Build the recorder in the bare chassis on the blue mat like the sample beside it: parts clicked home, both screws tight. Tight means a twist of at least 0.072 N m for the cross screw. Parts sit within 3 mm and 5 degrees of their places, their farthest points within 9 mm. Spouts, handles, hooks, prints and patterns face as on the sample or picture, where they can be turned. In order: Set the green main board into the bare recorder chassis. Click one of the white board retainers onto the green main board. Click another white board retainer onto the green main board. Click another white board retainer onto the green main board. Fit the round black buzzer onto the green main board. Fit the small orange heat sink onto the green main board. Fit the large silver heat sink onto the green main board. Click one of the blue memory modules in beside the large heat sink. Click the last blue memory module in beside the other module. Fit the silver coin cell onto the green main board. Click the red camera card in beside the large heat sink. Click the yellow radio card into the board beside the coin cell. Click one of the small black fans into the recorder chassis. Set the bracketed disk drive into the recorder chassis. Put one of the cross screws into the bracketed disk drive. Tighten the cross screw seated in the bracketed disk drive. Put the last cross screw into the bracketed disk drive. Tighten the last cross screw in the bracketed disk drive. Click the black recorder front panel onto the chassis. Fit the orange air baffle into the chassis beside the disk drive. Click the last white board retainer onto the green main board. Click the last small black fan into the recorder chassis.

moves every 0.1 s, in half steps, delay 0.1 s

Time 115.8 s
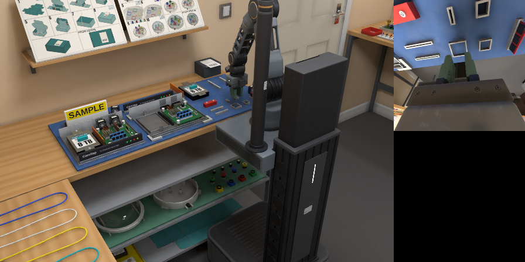C531 R544718694499600499583501556024e562600648

R594500546
R584500542
R561500531501498497500
R538500519
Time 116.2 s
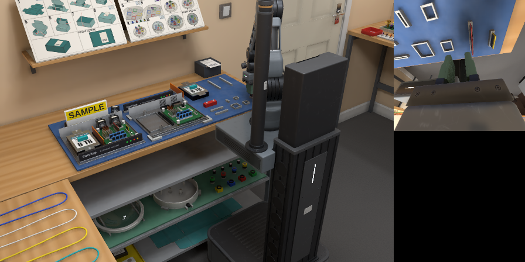C531 R563718703499600499583501556024e567601652

R518500510501500497500
hold
hold
hold
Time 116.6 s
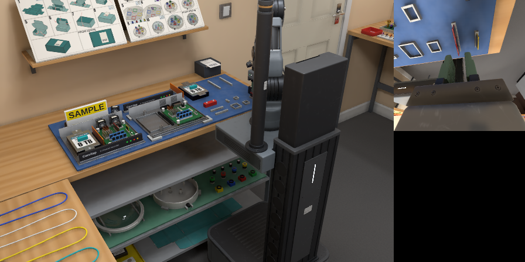C531 R566718705500600499583500556024e567601653

hold
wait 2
R493508507500500500494
R486516516
R484524519
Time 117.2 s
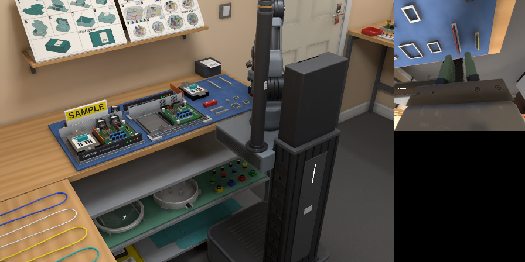C531 R565719706500600499583500556024e567602656

R485528518
R491530512
R497530507
R500526500
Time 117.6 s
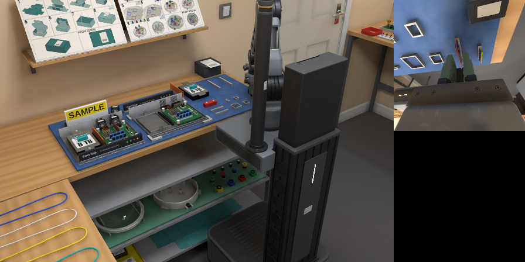C531 R563725709501600499583500556018e566605663

R500520500
R500510500
hold
hold
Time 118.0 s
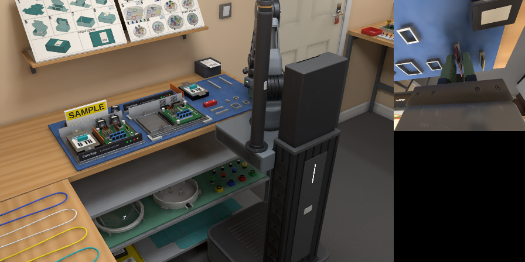C531 R563729709500600499583500556018e565607665

R500500500501500502482
hold
R500500500500500500500
hold
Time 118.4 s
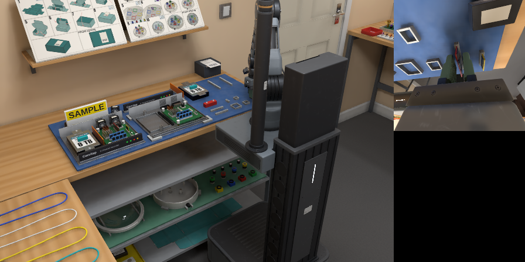C531 R563729709500600499583500556009e566607665

hold
hold
hold
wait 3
R496482498
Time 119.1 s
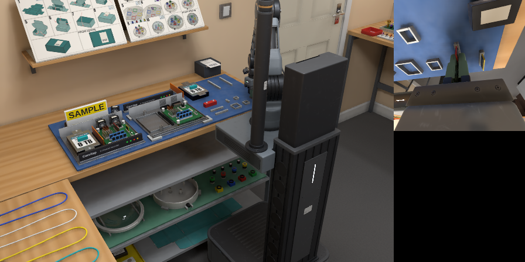C531 R563729709500600499583500556003e566607665

R490464495
R457462484
R423468474
R406480466
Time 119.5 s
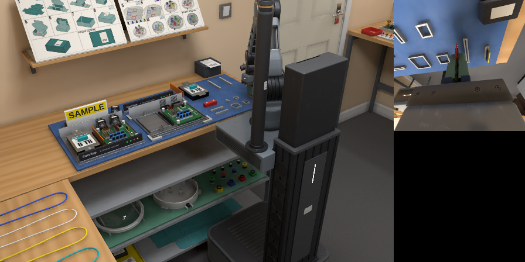C531 R554722706501600499583500556003e562603657

R402490462
R398494464
R398494464
R398494464
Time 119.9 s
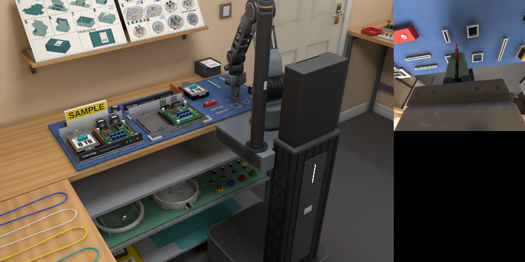C531 R533720698501600499583499556003e555602652

R398494464
R398494464
R398494464
R400494463
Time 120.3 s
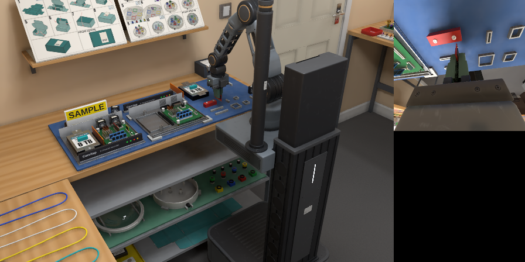C531 R511718690501600500583499556003e547603650

R400494463
R398494464
R398494464
R401494464
